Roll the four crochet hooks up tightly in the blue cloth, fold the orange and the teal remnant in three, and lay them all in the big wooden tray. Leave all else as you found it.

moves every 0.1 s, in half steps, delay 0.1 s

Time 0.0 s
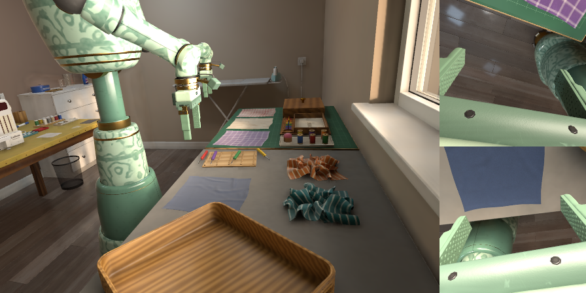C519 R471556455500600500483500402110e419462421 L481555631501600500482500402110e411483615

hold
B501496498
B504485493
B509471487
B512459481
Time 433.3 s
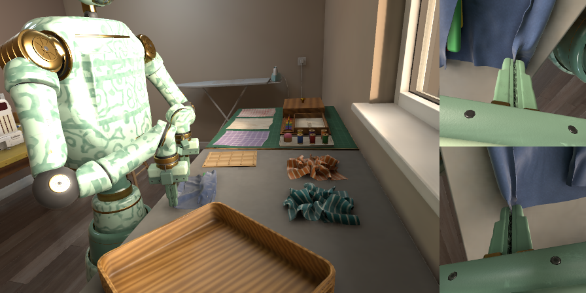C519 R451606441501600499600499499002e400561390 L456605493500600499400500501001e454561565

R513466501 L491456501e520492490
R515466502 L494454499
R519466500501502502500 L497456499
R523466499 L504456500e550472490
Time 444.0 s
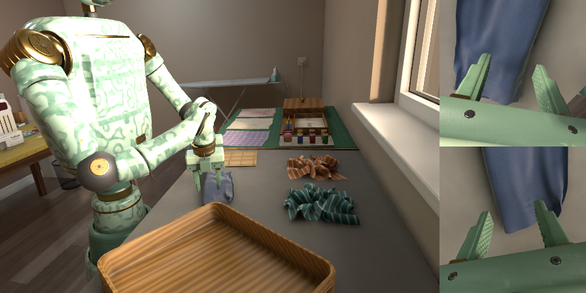C519 R478600449500599515600500502051e420558399 L478600478500600492400500498052e460560551

hold
hold
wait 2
R500500500 L500500500
R500502500 L500504500
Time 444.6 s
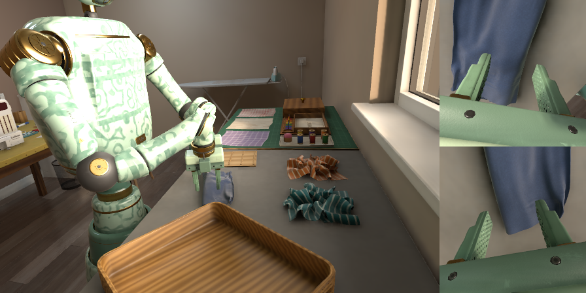C519 R478600450499599516600500502054e420558399 L478600478500600492400500498052e460561551

R500506500 L500506500e490506499
R498508501 L498508501
R498508501 L498508501
R500510500 L498510501
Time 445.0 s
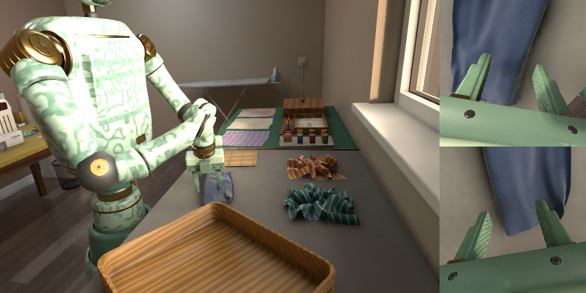C519 R478601450499599516600500502054e419558400 L478601478500600492400500498052e459561551

R500510500 L498510501
R498508501499500498500 L500510500
R498508501 L500510500
R498510501 L499508498
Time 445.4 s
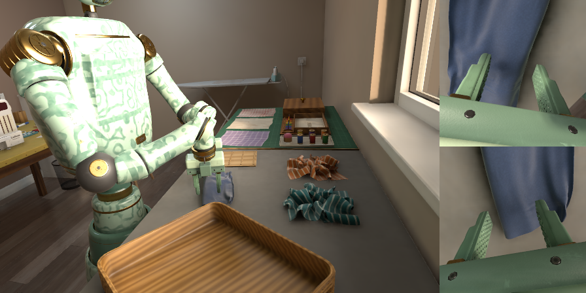C519 R478603450500599516600500502054e419559400 L478604478500600492400500498052e458562551

R500510500 L500508500
R500510500 L500510500
R498510501 L498510501
R498510501 L498510501
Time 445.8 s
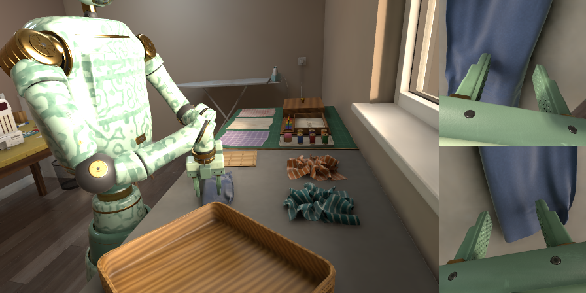C519 R478606450500599515600500502054e418559401 L478606478500600492400500498052e457562551

R501508502 L498508501
R501508502 L500508500
R498508501 L500508500
R498508501 L500508500
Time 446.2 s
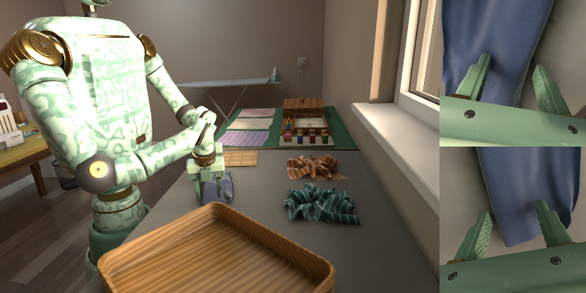C519 R478608450500599515600500502054e418560401 L478608478500600492400500498052e456562551

R500506500 L498506501
R500504500 L498504501
L500502500
hold
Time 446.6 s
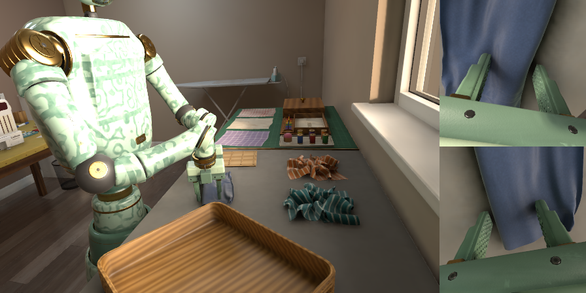C519 R478609450500599515600500502054e417560401 L478609478500600492400500498052e456563551

hold
hold
R501500502500498500497 L500500500498500501497
hold
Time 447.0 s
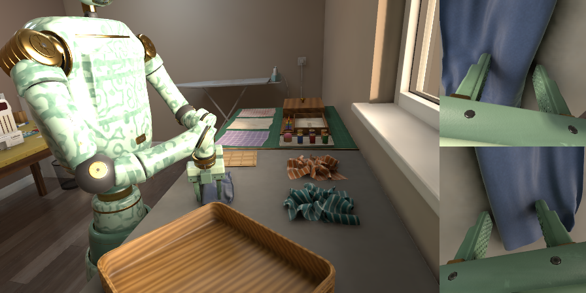C519 R478609450500599515600500502054e417560401 L478609478500600491400500498052e456563551

L501500502500500500497
R502498499500500500497 L503500501
R503498501 L502500499500500500497
R503500501500500500497 L502498499
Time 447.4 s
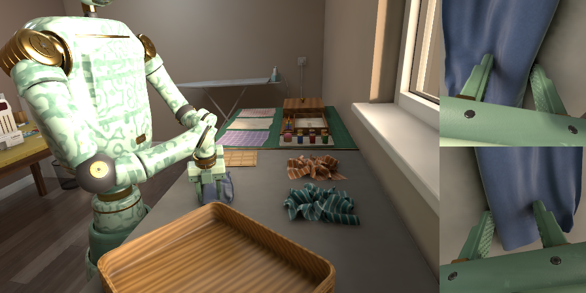C519 R478609450500599515600500503048e418560402 L478610478500600491400500498043e456563551

R503500501 L503498501500500500497
R502498499500500500497
R502498499 L503500501500500500497
R502500499500500500497
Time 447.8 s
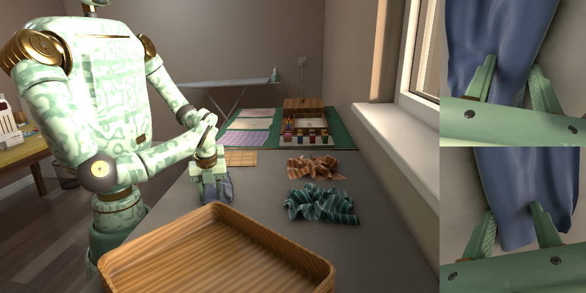C519 R479609450500599516600500503042e418560402 L479609478500600491400500498038e456562551

R503500501 L501500502500500500497
R503500501500502500497 L503502501
R503498501 L502502499500500500497
R503498501500500500497 L500502500
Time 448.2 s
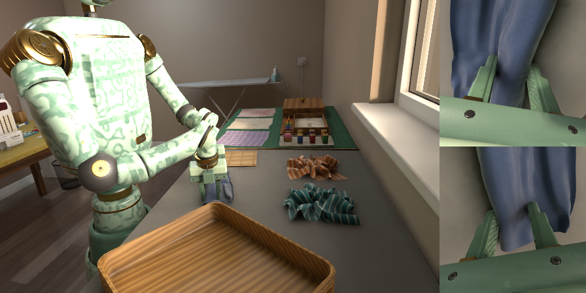C519 R479609450500599516600500502036e419560402 L480609478500600491400500498036e457562551

hold
R500500500500500500497
hold
R497500499500500500497
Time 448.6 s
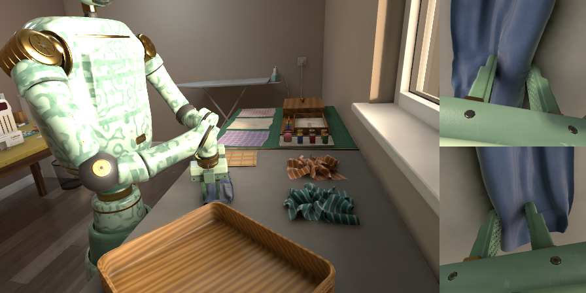C519 R480609450500599516600500502030e419559402 L480609478500600491400500498036e457562551

hold
R500500500499500498497
hold
hold
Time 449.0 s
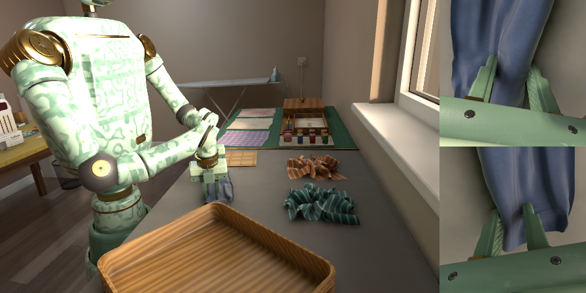C519 R480609450500599515600499502024e419560402 L480609478500600491400500498036e457562551

hold
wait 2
R500498500500500500503
hold
hold
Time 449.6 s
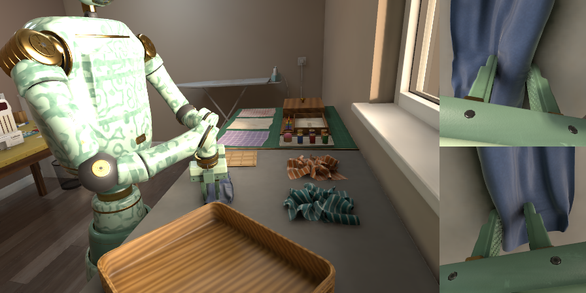C519 R480609450500599515600499502027e419560402 L480609478500600491400500498035e457562551

R498500501500500500497
hold
hold
R500498500 L498500501
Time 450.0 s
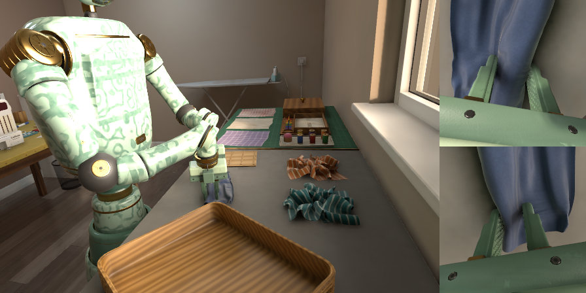C519 R479609450500599515600499502024e419560402 L480609478500600491400500498035e457562551

hold
R500496500 L499498498
R500496500500500500503
L500496500
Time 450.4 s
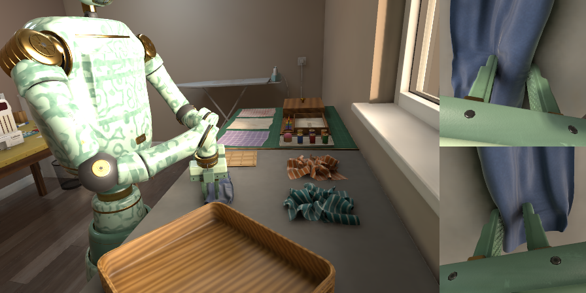C519 R480609450500599515600499502026e419560402 L480609478500600491400500498035e457562551

R500498500500500500497
R498496501 L500496500
hold
R499498498 L498496501
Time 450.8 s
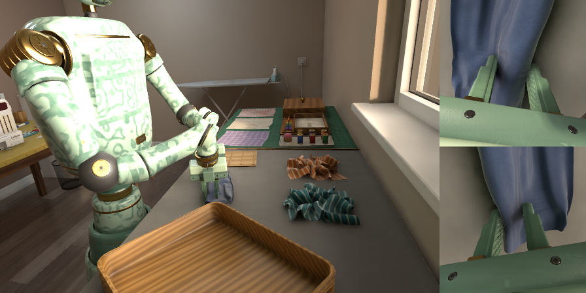C519 R480608451500599515600499502024e419559402 L480608478500600491400500498035e457562551

R500498500 L498496501
R500496500 L500496500
R500496500500500500503 L500496500
L500496500
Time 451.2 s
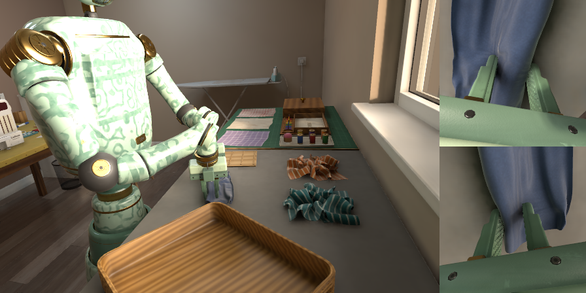C519 R480608450500599515600499502026e419559402 L480608478500600491400500498035e457562551

R498498501500500500497 L500496500
R498496501 L500496500
L500496500
L500496500
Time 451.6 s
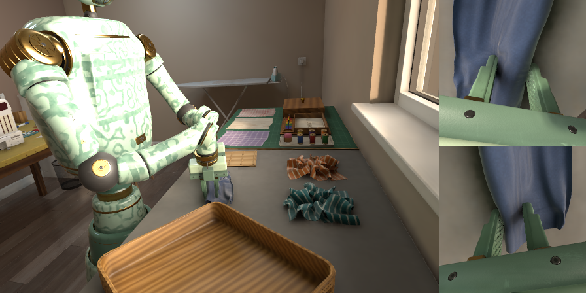C519 R480607450500599515600499502024e419559402 L480607478500600491400500498035e457562551

R500498500 L498496501
hold
R498498501500500500503
hold
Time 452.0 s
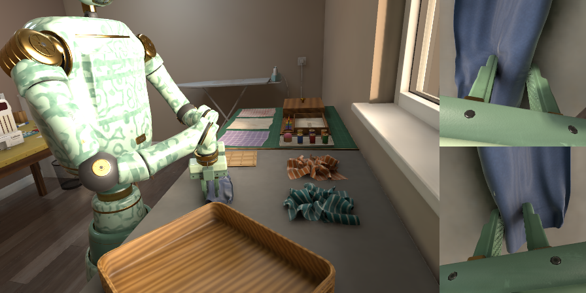C519 R480607450500599515600500502025e419559402 L480607478500600491400500498035e457562551

R500500500500500500497
hold
R500498500
hold
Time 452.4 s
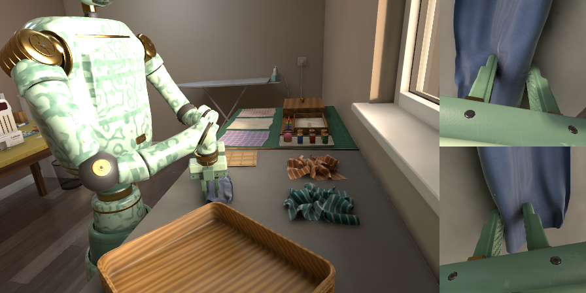C519 R480607450500599515600500502025e419559402 L480607478500600491400500498035e457562551

hold
R496494500 L497492499500502500500
R491488501501502502500 L494486502
R485480502501504502503 L489480502501504502500
R483476503499506503500e493502497 L487476501499506503500
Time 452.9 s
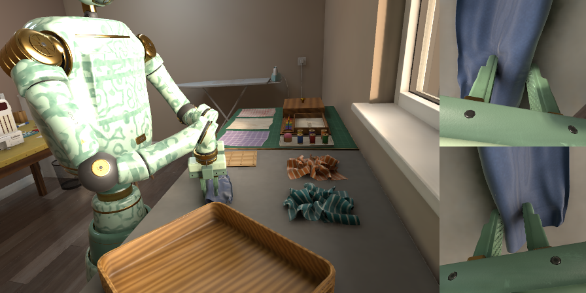C519 R479606450500599515600500502025e419559401 L479606478500600491400500498035e458562551

R479476504500506504500 L487476501499506503500
R479478504500506504500 L485476502499506503500
R478480502499506503500 L483480503500506504500
R478484502499506503500 L483484503502506503500
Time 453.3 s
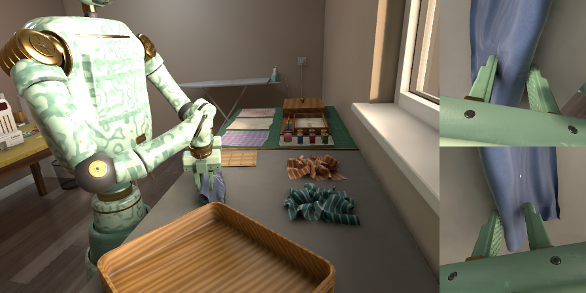C519 R475601451498599516600502497028e418559400 L476601479498600491400498503035e459561552

R474486504500506504500 L481486503502506503500e500500500
R473488505502506506500 L481486503500508504500
R472488504502508506500 L479488504500508504500
R472490504500508504500 L479490504500508504500
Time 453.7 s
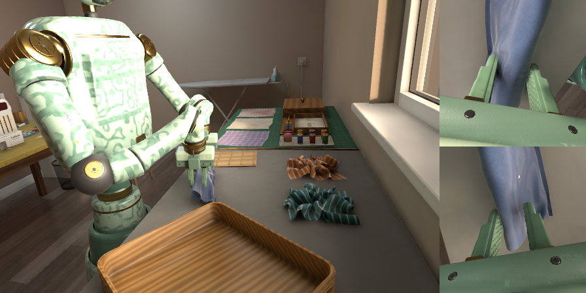C519 R469598452496599516600505493028e417559398 L472598479494600492400495508035e460560552

R470490505500506504500 L476490503502508506500
R468490506502506506500 L476490503502506506500
R470492505502508506500 L476492503500506504500
R468492506502508506500 L476492503500508504500
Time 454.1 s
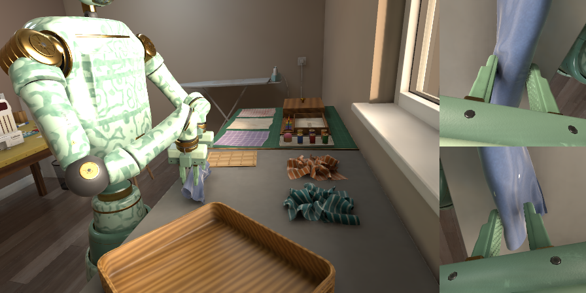C519 R463596453494598517599508487028e415558395 L467595480490599493401491513035e461559553

R467494504500508504500e489502493 L476492503502508506500
R467494504500506504500e488504496 L476494503500508507500
R470496505500506504500 L476496503500508504500
R469496508500506504500 L475496506500506504500
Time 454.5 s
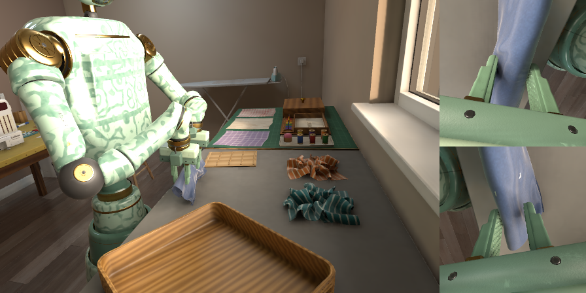C519 R456594454491598518598512482028e412559393 L462594481486599494403487519035e462559553

R469496508502508506500 L477496505500506504500e494502502
R470496505502508506500 L477496505500506504500
R471496506500506504500 L476496503502506503500
R469498508500506504500 L475498506502508503500
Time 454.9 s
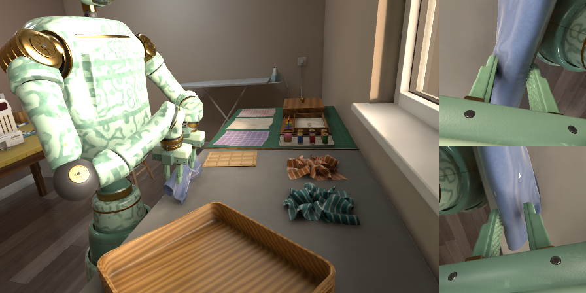C519 R450593455489597519596516476028e410558391 L457593482483598495404484524035e461559554

R469498508500506504500 L475498506500508504500
R471498506502506503500 L477496505500506504500
R473498505502506503500 L479498504500506504500
R477498505499506503500 L482498502502506503500
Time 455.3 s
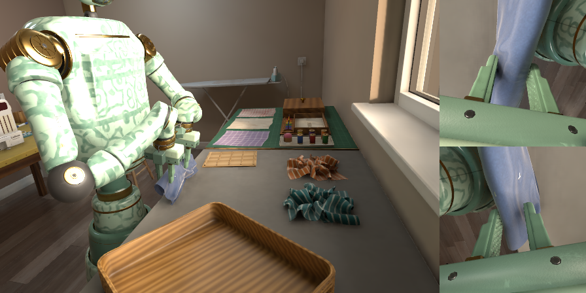C519 R443593457487597521594518472028e408559390 L452593483480598497406481528035e462559554

R483498503499504503500 L485498502501504502497
R489500502501502502500e489506502 L489498502
R492500503
hold
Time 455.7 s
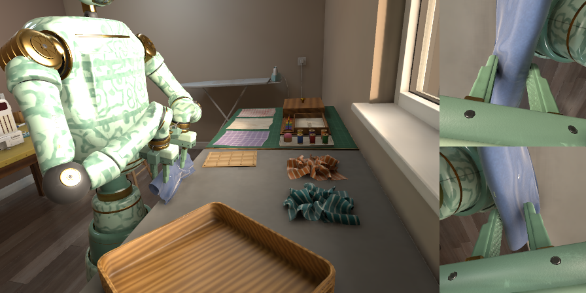C519 R440593457486597521593520469028e406559389 L449593483478598498407480531035e462559554

L500500500501502502500
hold
L500498500500500500500
hold
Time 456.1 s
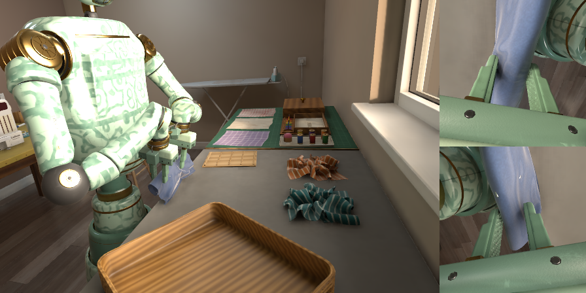C519 R439593458486597521593520469028e405559390 L449593483478597499407479532034e462559554

hold
hold
hold
R500504500 L500504500
R500508500 L500508500e484510501
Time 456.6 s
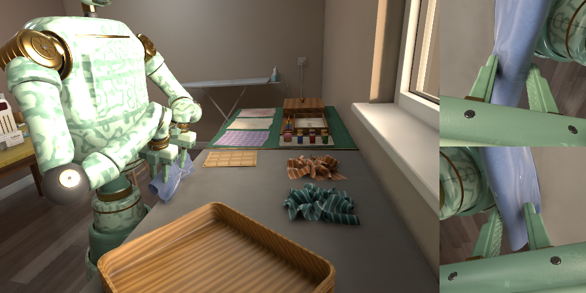C519 R439593458486597521593520469028e405559390 L449593483478598499407479531034e462559554

R502512499499502503500 L500512500499500503500e481512500
R503514498 L503516501
R504516500 L504516500
R506514498 L503514498
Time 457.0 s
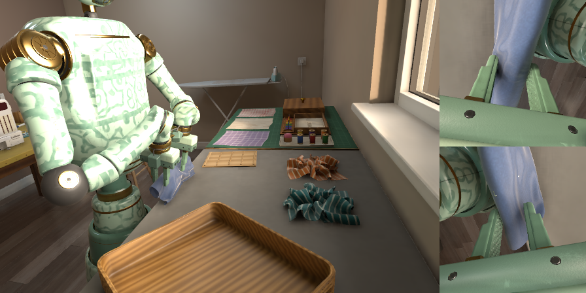C519 R440596457485597521592522468028e405560390 L450596484477597499408478531034e459561554

R508512497 L508512497
R510512496499500498500 L512510497499500498500
R514510496500500496500 L514510496498500497500
R516510495500500496500 L514510496500500496500
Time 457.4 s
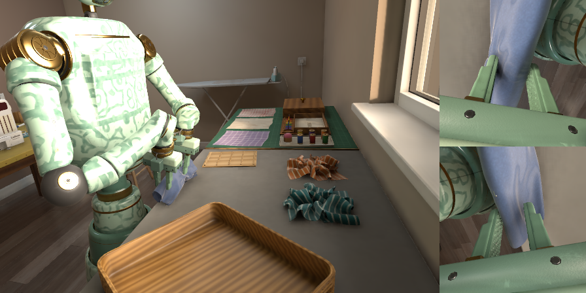C519 R442599457485597521593521468028e404561391 L452599483477597498407479532034e457562554

R516510495498500494500 L516510495500500496500
R517510494497500492500 L517508494497500492500
R517508494496500490500 L516508495496500490500
R516508495495500489500e489508509 L516508495495500489500
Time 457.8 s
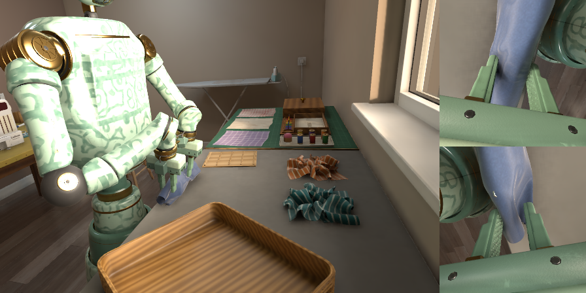C519 R446601455490598520593516468028e403562392 L455601482482598497407484532034e456563553

R514508496495500489500e488508510 L516508495495500489500
R511506495496500490500 L511506495498500489500
R510504496497500492500 L508504497497500492500e487506499
R508504497 L506502498
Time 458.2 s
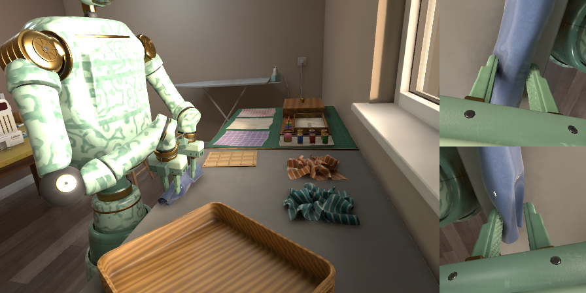C519 R449603454497599517594508468028e401563394 L458603480489599495406491532034e453564553

L503500498499500498500
R500500500499500498500
hold
hold
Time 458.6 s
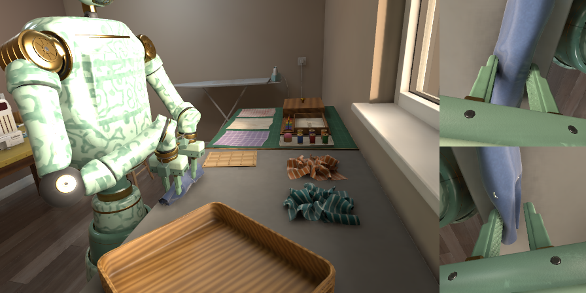C519 R449603454499599516594506468028e401563394 L459603480490599494406493532034e452564553

R500498500
hold
R502500499 L503498501
R505500497 L504500500499500498500
R510500496501500497500 L508500497500500496500
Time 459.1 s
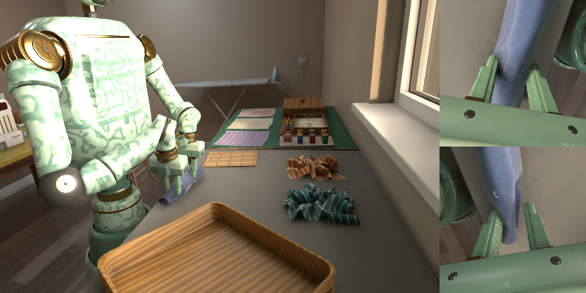C519 R450603454499599516594506468028e401563394 L459603480490599494406493532034e452564553

R511500498500500496500 L511500498
R510500496500500496500 L510500496500500496500
R510500496500500496500 L510500496
R508502497500500496500 L508500497498500497500
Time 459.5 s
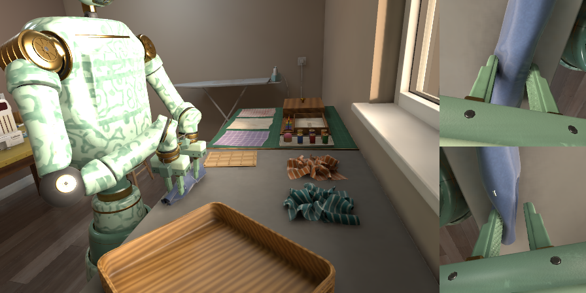C519 R452603453502599516595504468028e401563394 L461603479494600493405496532034e453564553

R504504500498500497500 L506502498498500497500
R500504500498498497500 L500504500500500496500
R498506501 L498506501500500496500
R496508500501500497500 L496508500
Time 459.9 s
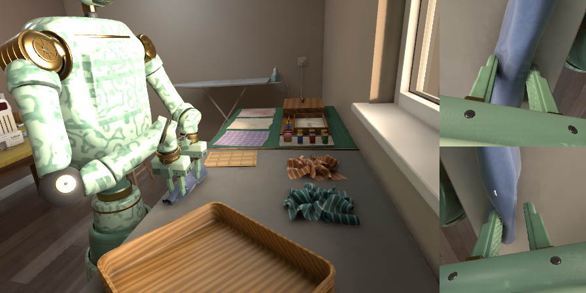C519 R453604453504599515595501468028e401563394 L462604479496600492405499532034e452564553

R494508502 L494508502499500498500
R494508502499500498500 L492508503
R492508503499500498500 L492506503
R492506503 L492506503
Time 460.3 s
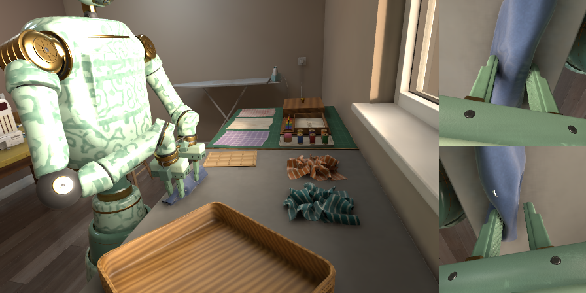C519 R452606453505599515595500468028e399564394 L461606480497600492405500532034e451565554

R492504503 L492504503
R492504503 L490504504
R492506503 L490506504
R492506503 L492508503
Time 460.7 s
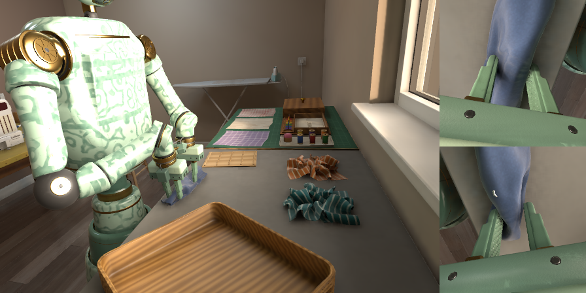C519 R450607454506599515595499468028e397564394 L459607480497600492405500532034e449565555

R494506502 L494506502
R495506503 L497504502
R497504502 L497504502
R498502501500500500497
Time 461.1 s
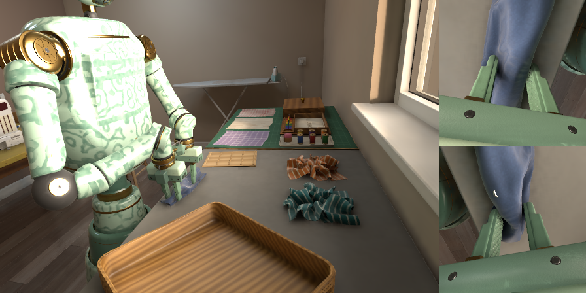C519 R449609454506599515595499468028e396564394 L458609480497600492405500532034e448566555

hold
hold
hold
hold
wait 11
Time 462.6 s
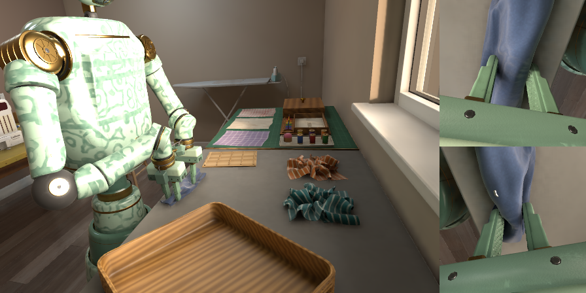C519 R449609454506599515595499468025e396564394 L458609481497600492405500532034e448566555

hold
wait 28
L500500500500500500500
hold
L500498500500500500504
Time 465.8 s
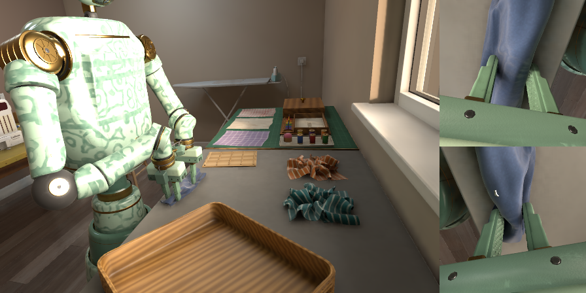C519 R449609454506599515595499468025e396564394 L458609481497600492405500532034e448566555

hold
R500498500500500500503 L500500500500500500503
hold
R498500501500500500497 L498498501
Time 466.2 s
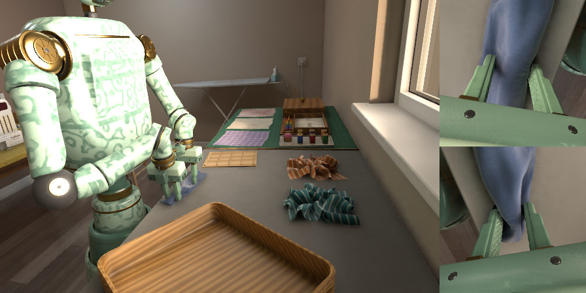C519 R449609454506599515595499468028e396564394 L458609481497600492405500532041e448566555

R498500501
L500496500500500500505
L500494500
L500490500
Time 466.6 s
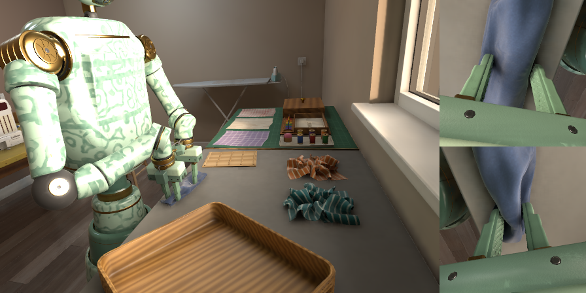C519 R449609454506599515595499468025e396564394 L458608481497600492405500532046e448566555

L501486502
R500500500500500500503 L501482502
hold
hold
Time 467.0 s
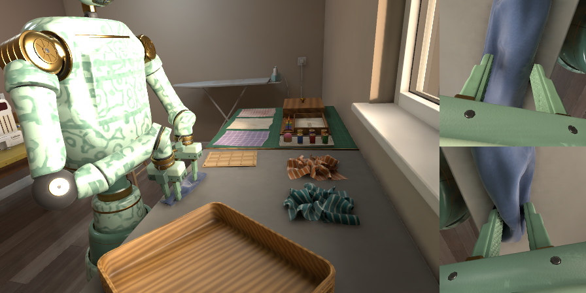C519 R449609454506599515595499468028e396564394 L458605481497600492405500532046e449565555

R500500500500500500497
hold
hold
L500498500
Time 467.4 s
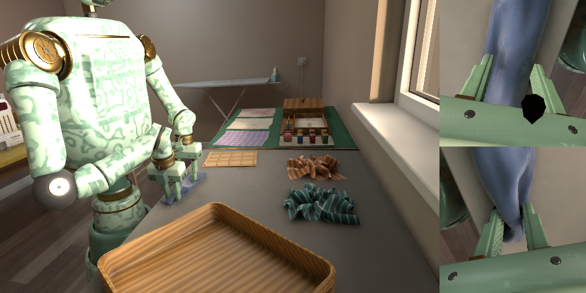C519 R449609454506599515595499468025e396564394 L458605481497600492405500532046e449565555

L499488503
L502478506
L505472511
L508470516500500500497
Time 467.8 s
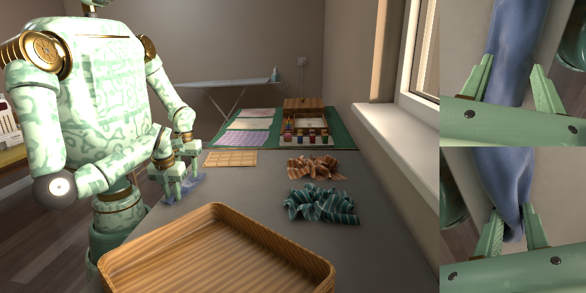C519 R449609454506599515595499468025e396564394 L459602482497600492405500532046e450565556

L511478521
L514488526500500500497
L516492533
L519494538500500500497e499490536
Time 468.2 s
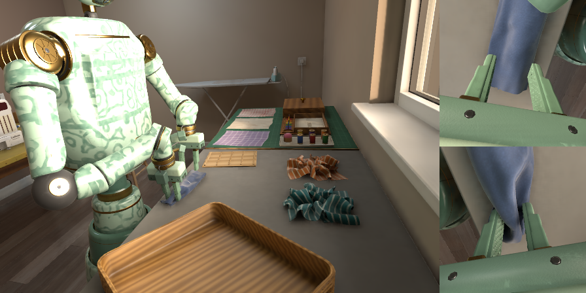C519 R449609454506599515595499468025e396564394 L461598487498600492405500532040e453563560

L520496539e496490538
L521498541500500500497e498486539
L519502538e497486537
R498498501500500500503 L517506534500500500497e494490532
